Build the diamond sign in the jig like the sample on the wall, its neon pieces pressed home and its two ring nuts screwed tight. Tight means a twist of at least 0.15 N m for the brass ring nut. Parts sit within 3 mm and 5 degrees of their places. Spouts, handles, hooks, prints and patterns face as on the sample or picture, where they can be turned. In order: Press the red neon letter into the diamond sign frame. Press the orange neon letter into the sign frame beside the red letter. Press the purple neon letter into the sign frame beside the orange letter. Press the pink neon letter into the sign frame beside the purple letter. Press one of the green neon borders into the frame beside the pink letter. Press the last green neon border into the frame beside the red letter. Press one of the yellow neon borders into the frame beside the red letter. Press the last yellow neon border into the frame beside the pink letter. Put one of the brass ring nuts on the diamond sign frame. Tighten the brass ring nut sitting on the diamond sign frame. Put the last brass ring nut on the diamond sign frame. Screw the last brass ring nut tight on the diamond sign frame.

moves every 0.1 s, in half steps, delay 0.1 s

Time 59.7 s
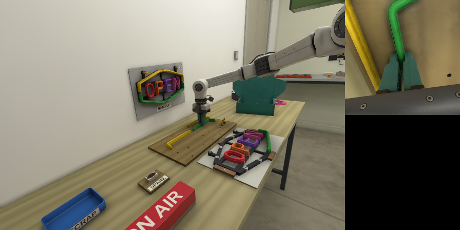C519 R535598475500600499573499432011e610518448

R500460500
R502444496500498500500
R506442484500488500500
R508452466500474500500
R518472434500450500500
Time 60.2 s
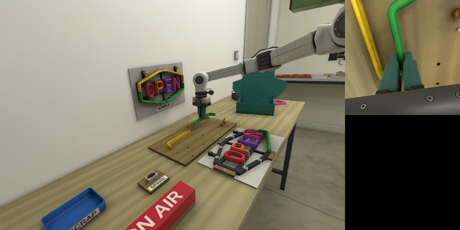C519 R536587473500600500577500436011e613512450

R527488409500426500500
R533498388499410498500e544498501
R534500380499404498500e536500500
R537500376499400498500
R537500376499400498500
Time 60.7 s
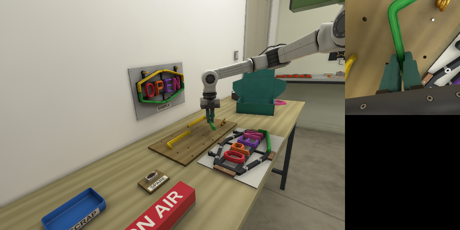C519 R544585447500600501600500504011e624510451

R537500376499400498500
R535500374497400499500
R535500374497400499500
R535500377499400498500
R535500377499400498500
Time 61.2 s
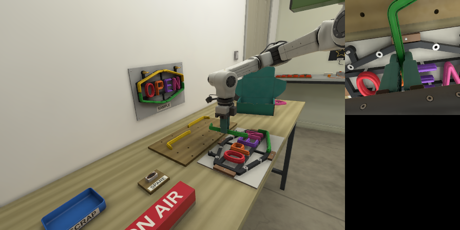C519 R553585415501600501558499581011e625506452

R535500377500400500500
R535500377498402501500
R534500380497406499500e413504489
R531506399499420498500e414514484
R522514422500438500500
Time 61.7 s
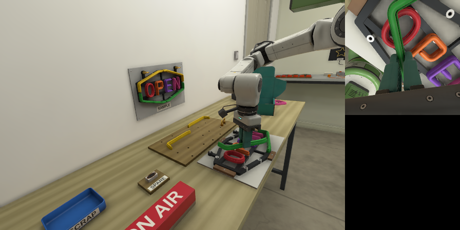C519 R563585383500600500473500596011e607504451

R513528452500462500500
R507540478500482500500
R503536493
R499522498
R500508500
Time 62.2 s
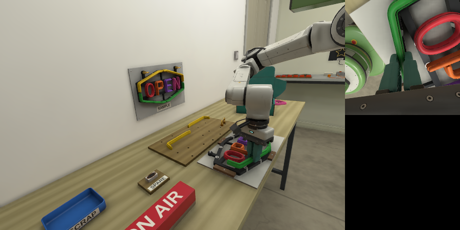C519 R565593374500600501450499587011e595510447

R500502500500500500500
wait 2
R501500502
R502500503497500499500
R502502503
R501506502
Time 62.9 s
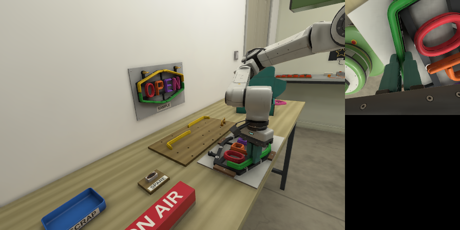C519 R565594374500600501450500587011e596511447

R500510500
R500512500
R500514500
R500518500
R500522500
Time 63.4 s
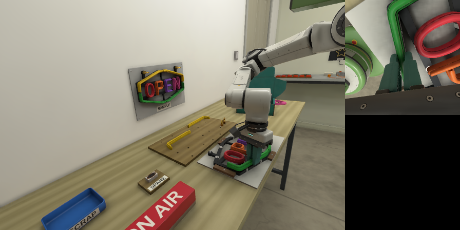C519 R565596375500600499450501587011e597512447

R500520500
R500520500
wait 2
R500512500
R500506500
R500498500
R500494500
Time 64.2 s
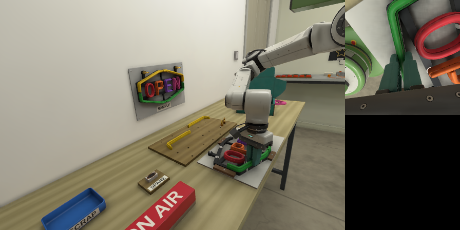C519 R565597375500600500450500587011e596513447

R500492500
hold
hold
hold
R500506500
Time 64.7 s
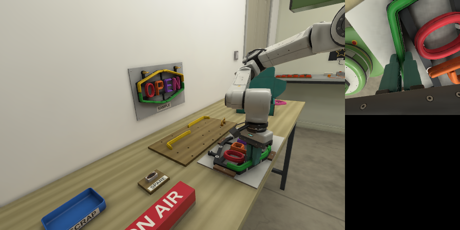C519 R565596375500600499450501587011e597512447

R500514500
R500506500
R500502500500500500510
R500500500500500500508
hold
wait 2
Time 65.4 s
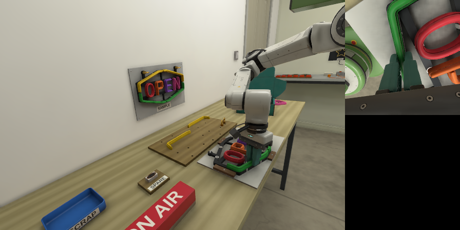C519 R565597375500600500450500587011e596512447

hold
R502498499
R502492499
R500480500
R498462501
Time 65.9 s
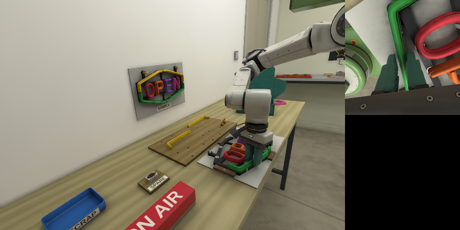C519 R565596375500600500450500587019e596512447

R493448507500498500500
R476452521500496500500
R457468539500494500511
R431486562500492500500
R413496578500490500500
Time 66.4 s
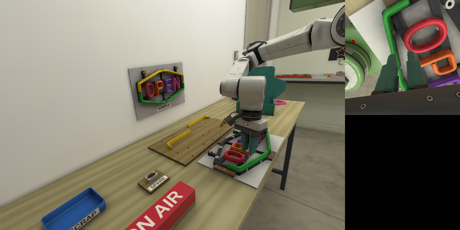C519 R560586379500600500448500585019e597503449

R403500588500488500500e502480503
R400500587500488500500e492492498
R401500589500488500500
R400500587500486500500
R399500590501486502500
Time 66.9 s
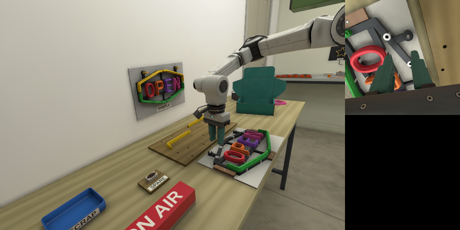C519 R535586401501600500440501580030e595498449

R398502589501488502500
R400500587501488502500
R403502585500488500500
R413502578500488500500
R426506565501490502500
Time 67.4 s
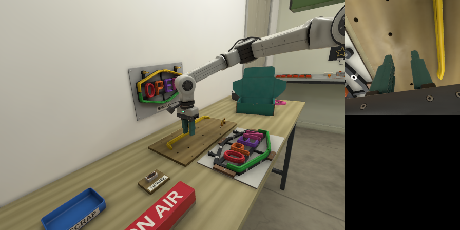C519 R509586425501600499431501573030e584500445

R452518543501492502500
R474530522
R490528507
R498520501
R502510499
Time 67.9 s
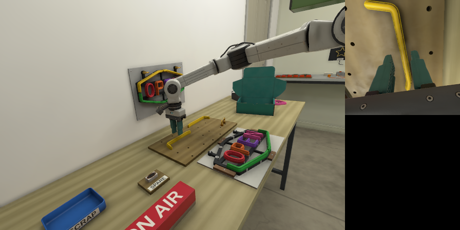C519 R497590435501600499427501569030e575505439

hold
hold
hold
R498506501
R497514502501500502500
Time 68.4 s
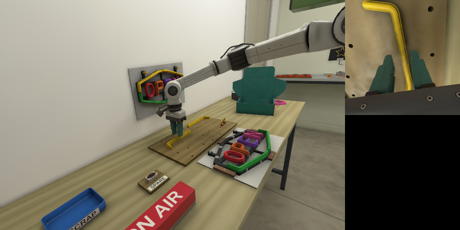C519 R497592435501600500427501569030e575506439

R498520501
R500522500
R500522500
R500516500
R500508500
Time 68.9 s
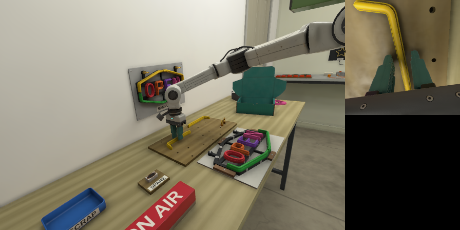C519 R497597435500600500427500569030e574509438

hold
hold
R502498499500500500470
R502500499
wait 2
R500500500
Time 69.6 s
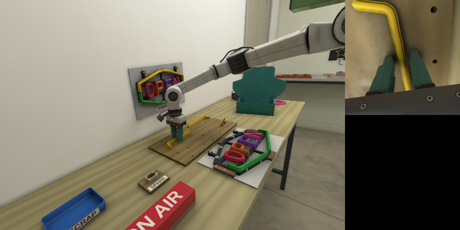C519 R497598435500600500427500569025e574509438

hold
hold
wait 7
R499494498
R499482498
R502458499
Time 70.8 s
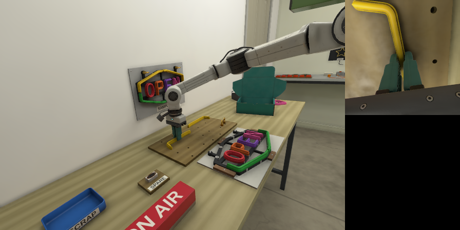C519 R497597435500600500427500569011e574509438

R503440498
R515440487500498500500
R532454473500494500500
R560474450500488500500
R583490429499484498500
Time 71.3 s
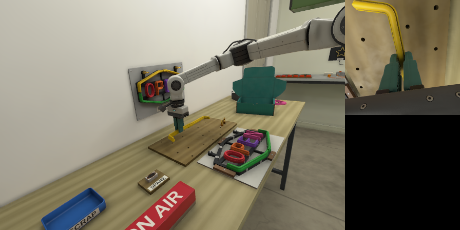C519 R502585431499600501425499566011e578501442

R596498418499482498500
R600500415499480498500e553492522
R602500411499480498500
R601500414499480498500
R589502425499482498500
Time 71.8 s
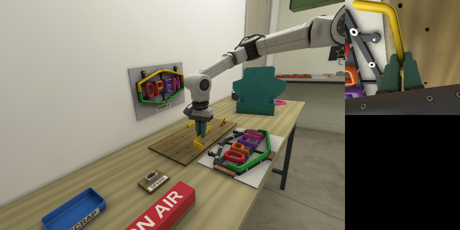C519 R527585409500600500415500552011e592497448

R572510439499486498500
R545528460499492498500
R523540480499496498500
R507538493
R501524497
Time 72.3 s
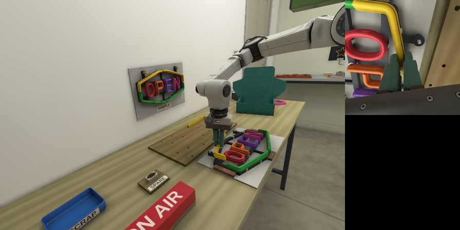C519 R541591398501600500410501545011e596498449

R500510500
R500502500
hold
hold
R500502500501500502500
R499506503
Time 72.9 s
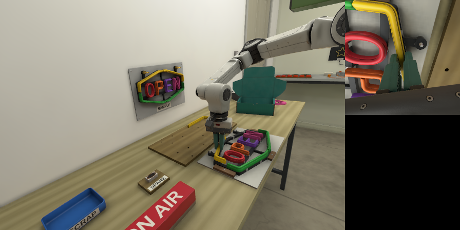C519 R540593398501600500410501545011e596501449

R499508503
R500508500
R502510499
R502512499
R500516500
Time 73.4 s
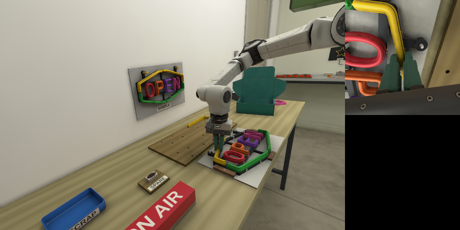C519 R540595398500600500410500545011e596502449

R500522500
R502522499
R502522499
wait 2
R502514499
R502506499
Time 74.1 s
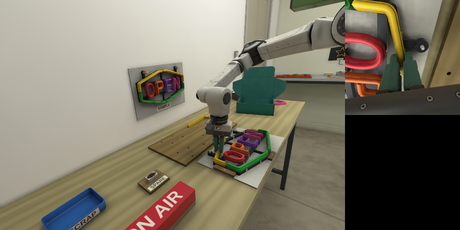C519 R540597398500600500410500545011e595503449

R502498499
R502494499
R500492500
hold
hold
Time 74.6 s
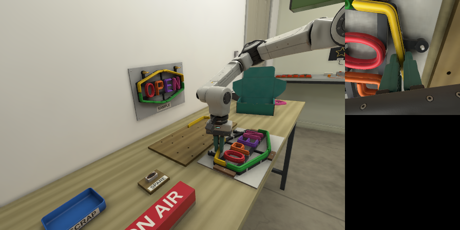C519 R540596398500600500410500544011e595502449

hold
R500506500
R500514500
R502506499
R502500499500498500510
R502500499500500500508
hold
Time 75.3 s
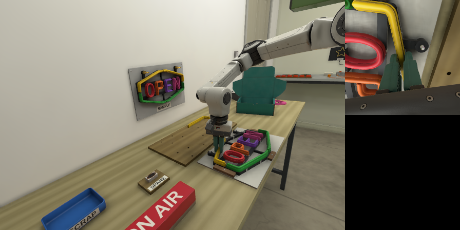C519 R540597398500600500410500545011e595503449

hold
R500498500
R500490500
R500480500
R499462503
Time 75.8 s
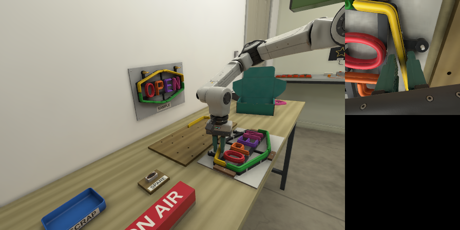C519 R540596398500600500411500545019e595502449

R498450508
R497454531500502500500
R494470559500506500511
R489486594500508500500e552492513
R486496618500510500500e557498512
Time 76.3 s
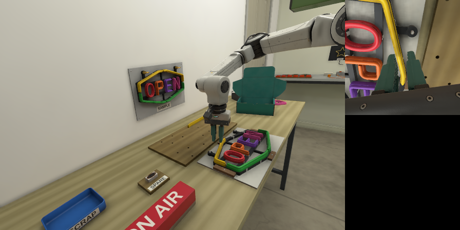C519 R540587403500600500411500546019e600495451

R487500630500512500500
R486500633500512500500
R485500634500512500500
R485500634500514500500
R485498634501514502500
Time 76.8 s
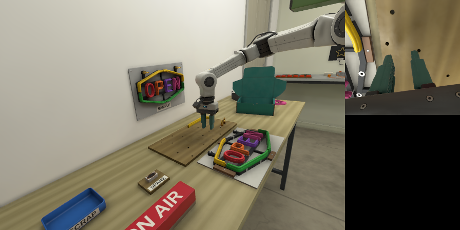C519 R536586438500600500417500555030e610495453

R486500633501512502500
R486500633500512500500
R484500629500512500500
R483502618503512501500
R488506600503510501500
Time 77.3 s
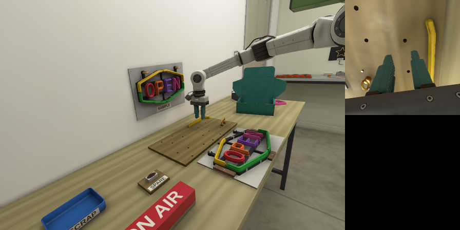C519 R532585470500600499423501564030e607500452

R492516566
R495526535
R496526512
R498520501502502499500
R499510498
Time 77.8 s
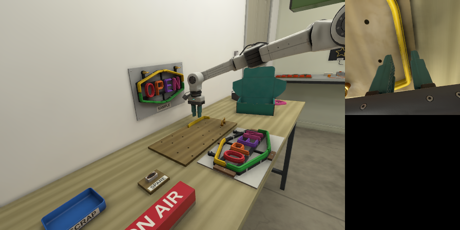C519 R530590489500600499427500568030e597506449

hold
hold
hold
R500506500
R499514503
R499524503
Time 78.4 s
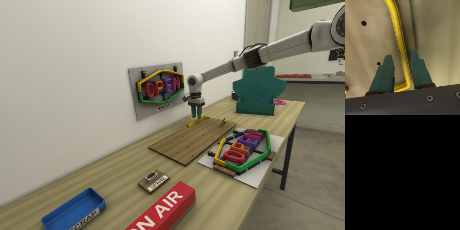C519 R530592489500600500427500569030e597507448

R501526502
R500522500
R499516498500500500470
R499510498
hold
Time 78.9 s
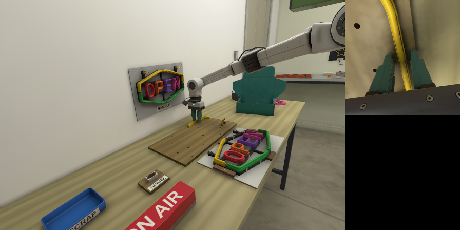C519 R530598489500600500427500569030e594511447

R501500502
hold
hold
hold
hold
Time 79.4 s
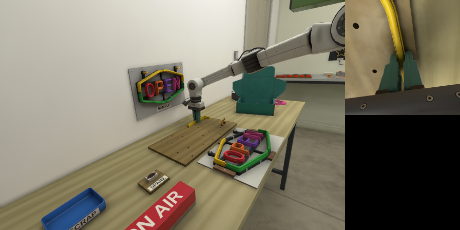C519 R530598489500600500427500569011e594511447

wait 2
R500490500
R500480500
R500458500
R504442495
R515442483500502500500
R528456466500504500500
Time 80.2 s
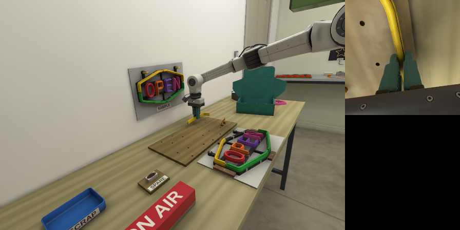C519 R530591489500600500427500569011e597506449

R549474440498508501500
R567488418498512501500
R581498402500516500500
R584500397499516498500
R586500395497516499500
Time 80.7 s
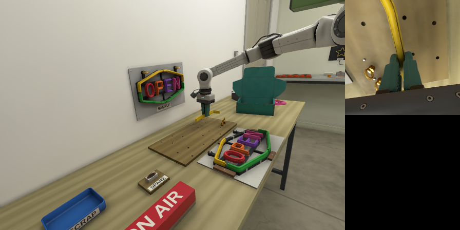C519 R544585473499600501434499575011e619496453

R586500395497516499500
R585500394499516498500
R583502398499516498500
R572504410497514499500e560492488
R559512426497512499500e551506490
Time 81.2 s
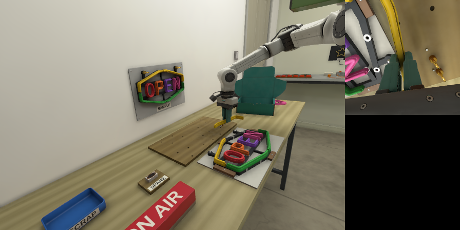C519 R566585446500600501445499584011e640490452

R536528454500508500500
R519542478
R507538493
R502524499
R500512500
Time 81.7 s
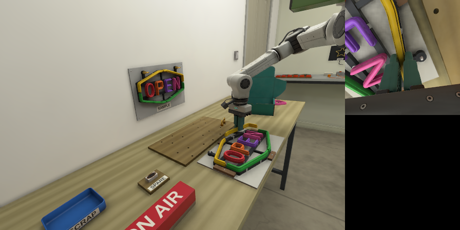C519 R575592435500600500450500587011e646494450

hold
hold
hold
R500500500499500498500
R498502501499502498500
R498506501
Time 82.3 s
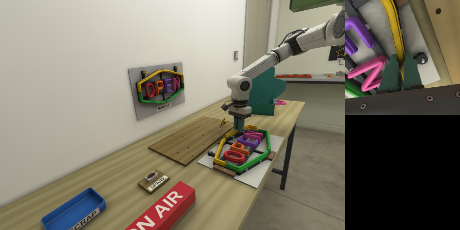C519 R575594435500600500450500587011e646495450

R500508500
R500510500
R500512500
R500516500
R500520500
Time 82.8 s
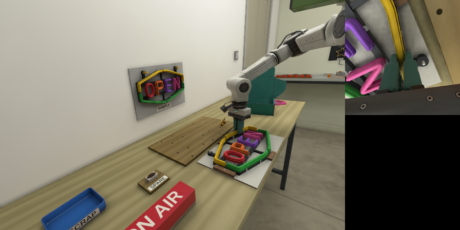C519 R575596435500600499451501587011e645497450

R500522500
R500520500
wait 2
R500512500
R500504500
R500498500
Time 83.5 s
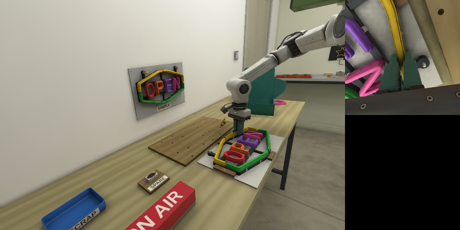C519 R575597435500600500451501587011e645497450

R500492500
hold
hold
hold
R500504500
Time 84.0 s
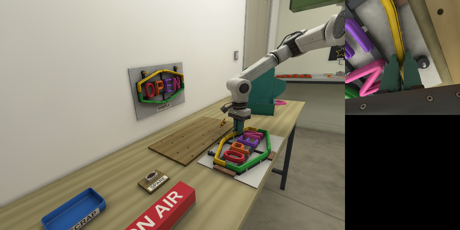C519 R575596435500600500451501587011e645497450

R500512500
R500506500
R500500500500500500510
R500500500500500500508
hold
hold
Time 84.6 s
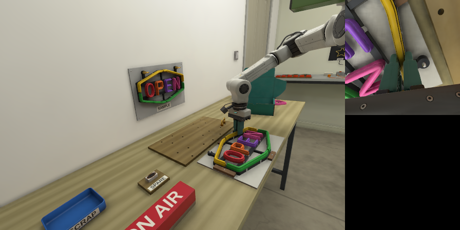C519 R575597435500600500451501587011e645497450

hold
hold
R499498498
R500490500
R500480500
R501464502
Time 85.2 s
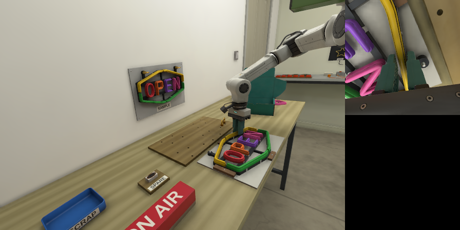C519 R575596435500600500451501587019e645497450

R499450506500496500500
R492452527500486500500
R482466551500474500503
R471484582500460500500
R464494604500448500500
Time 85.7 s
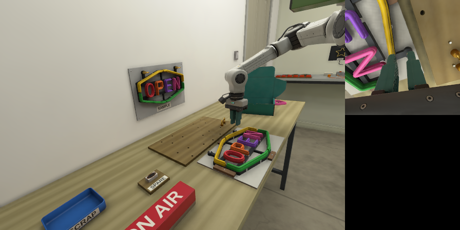C519 R572586442500600500439501579019e645489451

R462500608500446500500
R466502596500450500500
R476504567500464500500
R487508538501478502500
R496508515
